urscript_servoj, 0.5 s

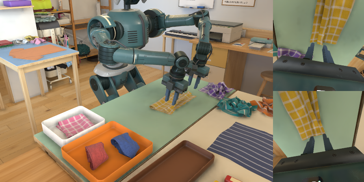R joints 86 35 -94 84 -85 90 -43, 485 -180 66, -18 -1 -98, 98 3 -18, 29. L joints 100 14 -115 81 114 -74 -30, 467 47 67, -18 -1 -98, -98 -3 18, 29. Torso joints 293. Base. Camera 1028 -982 565, -62 66 -42, 73 69 -1
servoj([1.4998, 0.6148, -1.6438, 1.4735, -1.4841, 1.5757, -0.7439]) # right
rq_move(187) # right
servoj([1.7470, 0.2501, -2.0140, 1.4065, 1.9856, -1.2949, -0.5199]) # left
rq_move(189) # left
set_torso([0.293])
set_base([0.000, 0.000, 0.0000])

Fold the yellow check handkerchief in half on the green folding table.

servoj([1.5061, 0.7173, -1.6564, 1.6961, -1.6250, 1.4599, -0.5833]) # right
servoj([1.8206, 0.2898, -2.0613, 1.6367, 1.8134, -1.1510, -0.3407]) # left
set_base([0.000, 0.000, -0.0001])
